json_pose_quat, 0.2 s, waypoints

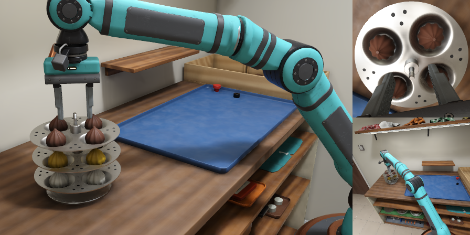R 524 793 188, 0 0 -100, 56 83 0, 50. Camera -189 1239 492, 63 -69 -35, -73 -69 3
{"arm": {"position": [0.524, 0.793, 0.188], "rotation": [0.001, 0.291, 0.957, 0.001], "gripper": 0.050}}

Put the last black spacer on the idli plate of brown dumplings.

{"arm": {"position": [0.531, 0.752, 0.220], "rotation": [0.000, 0.290, 0.957, -0.001]}}
